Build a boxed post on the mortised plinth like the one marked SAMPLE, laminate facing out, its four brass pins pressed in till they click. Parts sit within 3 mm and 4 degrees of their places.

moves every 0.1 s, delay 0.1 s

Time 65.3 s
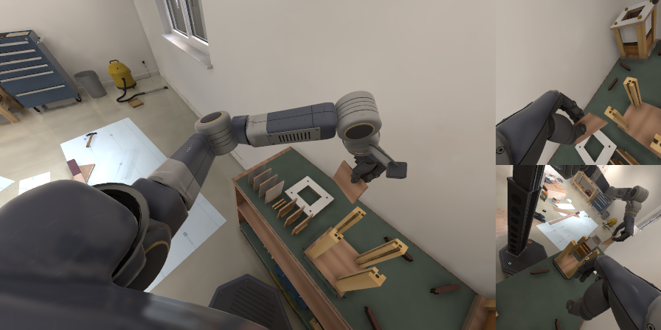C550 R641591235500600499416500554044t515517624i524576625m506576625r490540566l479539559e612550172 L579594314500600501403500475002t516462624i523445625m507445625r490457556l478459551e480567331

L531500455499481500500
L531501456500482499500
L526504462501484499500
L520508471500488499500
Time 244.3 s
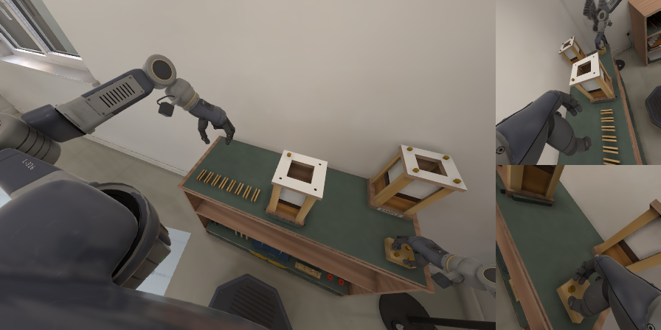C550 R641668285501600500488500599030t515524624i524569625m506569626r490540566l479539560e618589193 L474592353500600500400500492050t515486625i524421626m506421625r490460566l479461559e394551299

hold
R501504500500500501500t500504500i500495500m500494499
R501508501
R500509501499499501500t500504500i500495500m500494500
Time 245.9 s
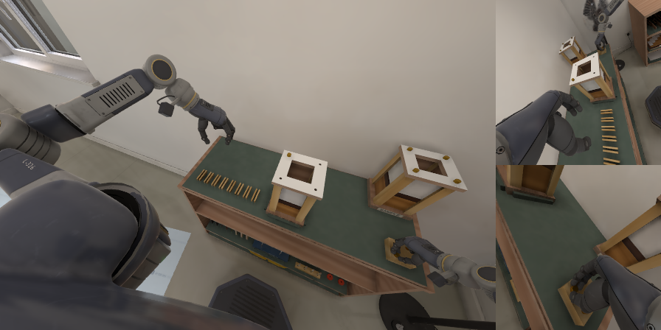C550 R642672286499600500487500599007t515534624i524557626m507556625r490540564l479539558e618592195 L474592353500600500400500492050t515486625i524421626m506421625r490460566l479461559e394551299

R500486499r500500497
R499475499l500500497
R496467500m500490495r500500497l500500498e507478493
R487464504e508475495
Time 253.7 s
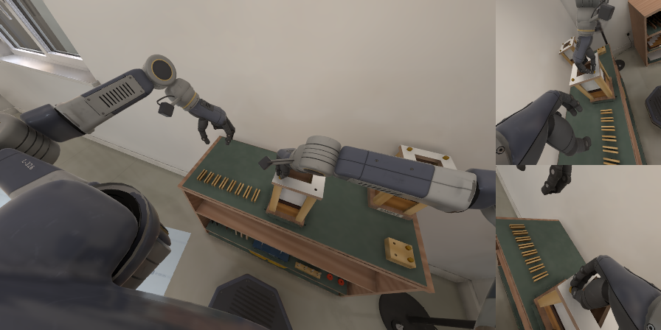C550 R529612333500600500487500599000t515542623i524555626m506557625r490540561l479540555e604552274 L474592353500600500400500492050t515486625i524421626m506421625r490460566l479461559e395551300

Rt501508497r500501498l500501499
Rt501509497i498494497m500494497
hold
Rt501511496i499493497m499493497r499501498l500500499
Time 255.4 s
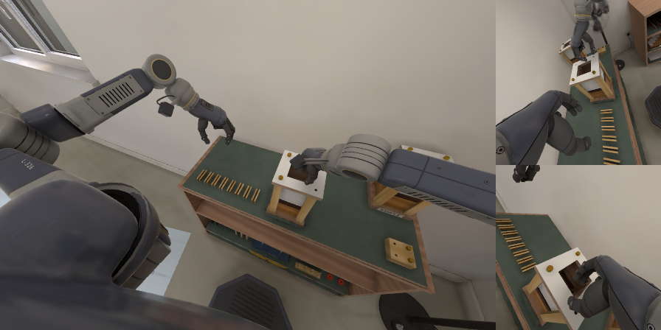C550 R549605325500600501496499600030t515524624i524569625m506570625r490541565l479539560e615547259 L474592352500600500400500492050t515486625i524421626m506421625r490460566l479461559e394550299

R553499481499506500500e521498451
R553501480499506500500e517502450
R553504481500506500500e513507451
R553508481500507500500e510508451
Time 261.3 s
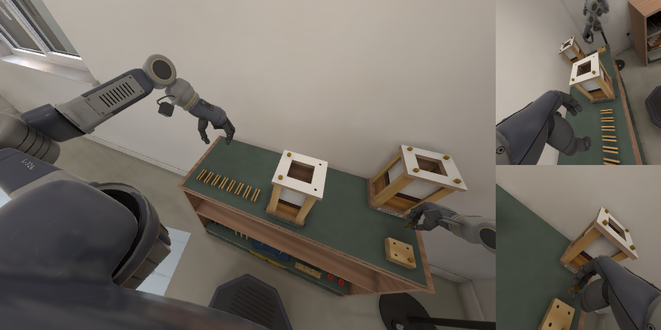C550 R636633304499600500539500592006t515536624i524556625m505558625r490542556l478540551e628561204 L474592353500600500400500492050t515486625i524421626m506421625r490460566l479461559e394550299

R469458520e503475521
R469459521e502474524
R466462522e501477526
R463465523
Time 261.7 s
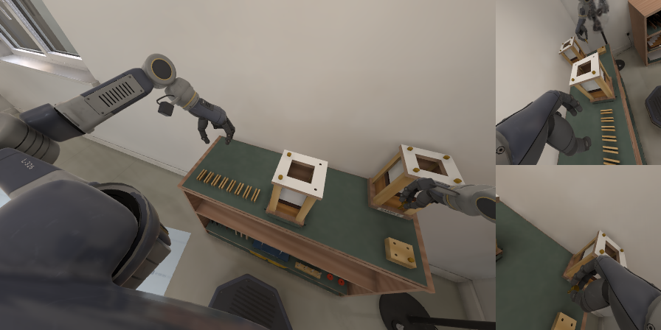C550 R624617312500600500539500592006t515536624i524556625m505558625r490542556l478541551e628553211 L474591353500600500400500492050t515486625i524421626m506421625r490460566l479461559e394550299

R461470524
R459475526e497494540
R457481528e496502543
R456487529e492501547
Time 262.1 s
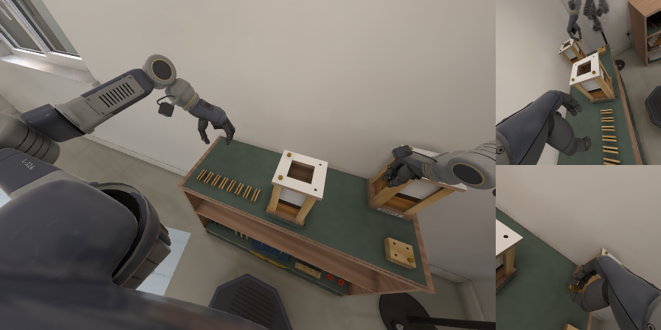C550 R607604323499600500539501592006t515536624i524556625m505558625r490542556l478541551e628547226 L474592353500600500400500492050t515486625i524421626m506421625r490460566l479461559e394550299

R455492529e487497549
R453496530t501517494l500501500e483495549
R454498530501500500500e479497548
R455500528e476498545
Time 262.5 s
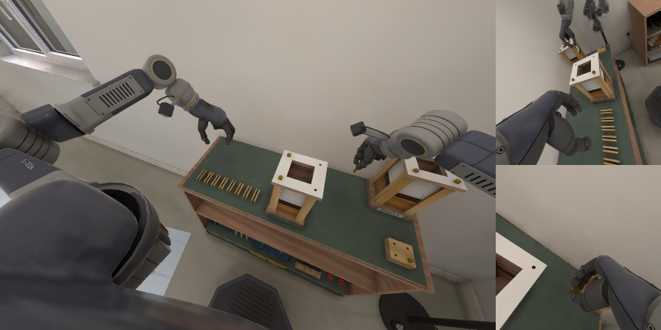C550 R586600337499600499539501592006t515536624i524556625m505558625r490542556l478541551e622546247 L474592352500600500400500492050t515486625i524421626m506421625r490460566l479461559e394550299

R462504524
R470506519
R483510509
R494511502
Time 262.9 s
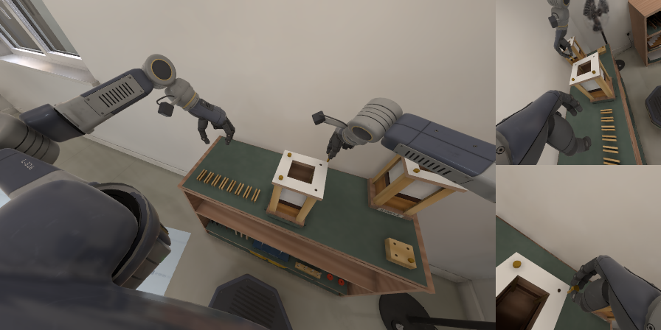C550 R569601348499600500539500592006t515536624i524556625m505558625r490543556l478542551e612546263 L474592352500600500400500492050t515486625i524421626m506421625r490460566l479461559e395550299

R500507499
hold
hold
hold
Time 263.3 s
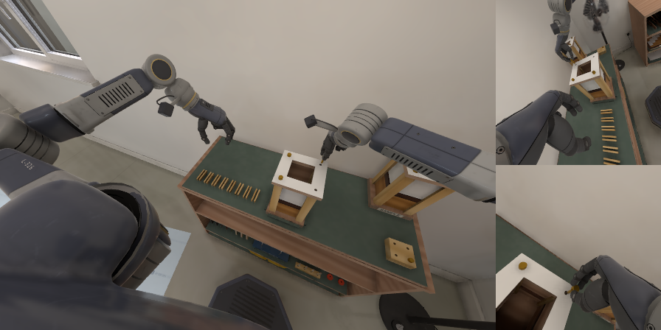C550 R567605349499600500539500592006t515536624i524556625m505558625r490543556l478542551e611548265 L474592352500600500400500492050t515486625i524421626m506421625r490460566l479461559e394550299

hold
hold
R502500498
hold
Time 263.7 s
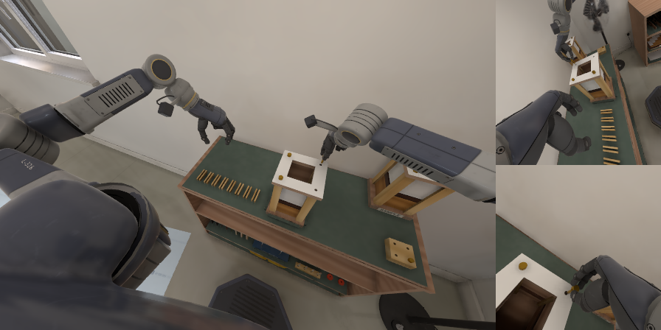C550 R567605349499600500539500592006t515536624i524556625m505558625r490543556l478542551e611548265 L474592352500600500400500492050t515486625i524421626m506421625r490460566l479461559e394550299

hold
hold
R500501497503500499500
R499504496505500498500
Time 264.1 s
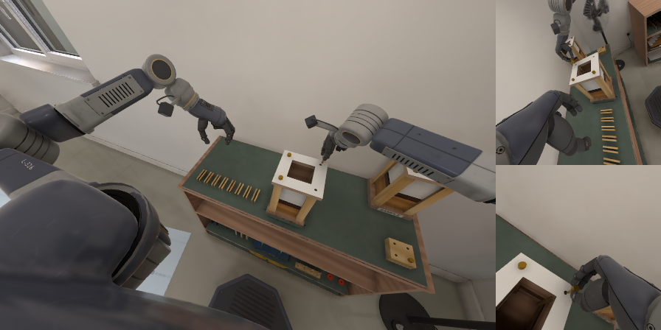C550 R568605349499600500539500592006t515536624i524556625m505558625r490543556l478542551e611549265 L474592352500600500400500492050t515486625i524421626m506421625r490460566l479461559e394550299

R499506496504500499500
R499508498e500503501
R500510498501500500500e499503502
R500511499t502516494i497490496r500501500e500505501
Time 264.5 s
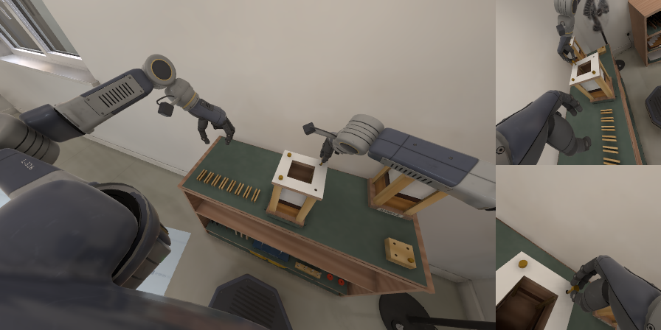C550 R567609348501600506539495592006t515536624i524556625m505558625r490543556l478542551e612550264 L474592352500600500400500492050t515486625i524421626m506421625r490460566l479461559e394551299

R500511498e500506501
R501510498
R501511498
R501510498
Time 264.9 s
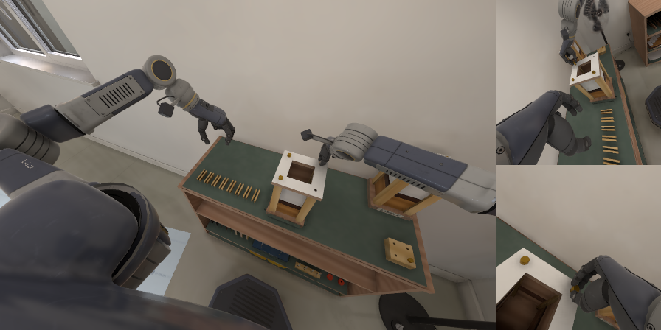C550 R567612348501600506539494592006t515535624i523556625m505558625r490543556l478542551e612552265 L474592352500600500400500492050t515486625i524421626m506421625r490460566l479461559e394551299

hold
hold
R501506499t501513496i499493497m500494497
R501503498t500504499i500498499m500498499
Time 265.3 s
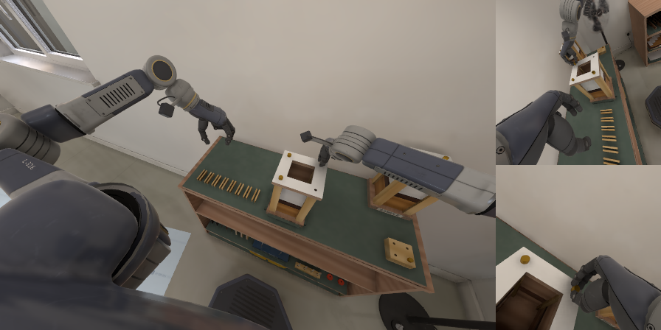C550 R568613349501600507539493592006t514535624i523556625m505558624r490543556l478542551e613553265 L474592353500600500400500492050t515486625i524421626m506421625r490460566l479461559e395551300

R501501498t500499500i500501500m500501500
R501499498t500498500i499502500m500502500
R501496498499500500500t500497500i499503500m500503500
R501492498498500500500t500496500i500504500m500504500
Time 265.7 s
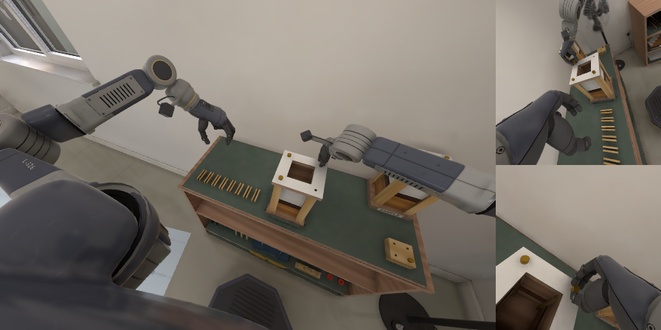C550 R567613348501600506539494592010t514533624i523557625m505559624r490543556l478542551e612553265 L474592353500600500400500492050t515486625i524421626m506421625r490460566l479461559e394551299

R501488498497500500500t501493500i500510500m500507500r500498503l501498502
R501487499497499500500t501495500i501508500m501506501r500499503l500499503
R501489499497499501500r500498506l501498506e498493501
R501491499r500499503e498493501
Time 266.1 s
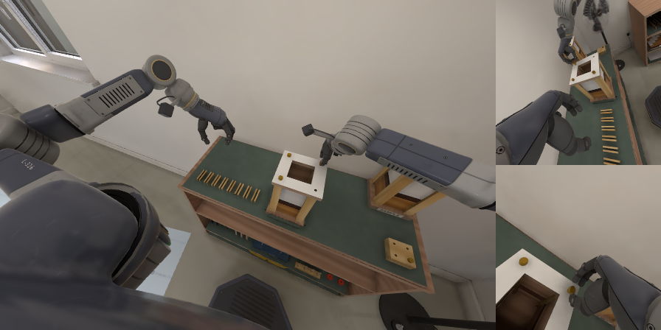C550 R568609348501600502538498592023t515527624i523566625m505566624r490542558l478540553e612550265 L474592352500600500400500492050t515486625i524421626m506421625r490460566l479461559e394551299

R501494499499500500500r500500502l500500503
Rr500500502l500500502
hold
Rr500500502
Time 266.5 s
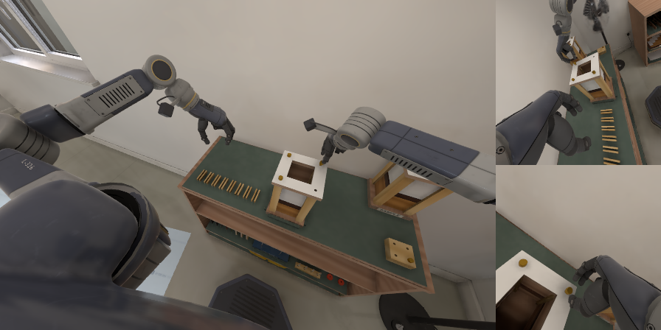C550 R568606348501600500538500592026t515526624i524567625m506567625r490541563l478539558e611548265 L474592352500600500400500492050t515486625i524421626m506421625r490460566l479461559e394551299

Rt500503500i500497500m500496500r500499503l501500501
Ri500496500
R500499498
R500498498t500500501i499500500m500499500
Rt500506499i499498500m500497499r500500499l500500499
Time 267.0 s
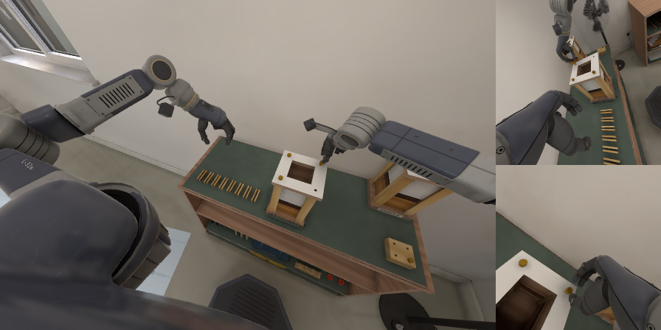C550 R568606348501600500538500592019t515529624i524564625m506563625r490540566l479539559e611548265 L474592352500600500400500492050t515486625i524421626m506421625r490460566l479461559e394551299

R501502499t500501500i500499500m500499500r500500501l500500501
R501505499t501507498i500495499m500496499r500500499l500500499
R500508498t500498500i501501500m500501500r500500501l500500501
R500509498t500498501i500501501m500502501
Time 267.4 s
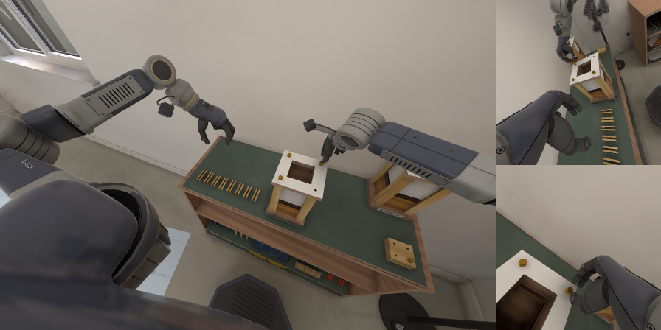C550 R568607348501600500538500592015t515532624i523562625m506562625r490540566l478539559e611549265 L474592352500600500400500492050t515486625i524421626m506421625r490460566l479461559e394551299

R500509498500500501500i500502501
R501507499
R501504499
hold
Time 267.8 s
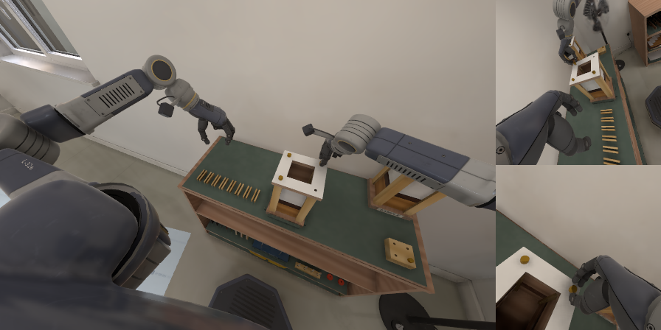C550 R568611348500600500538500592018t515530624i524563626m506563626r490540566l478539560e612551265 L474592352500600500400500492050t515486625i524421626m506421625r490460566l479461559e394551299

hold
hold
Rt500506500i500494500m500494500
R501499498
Rt500506500i500494500m500494500
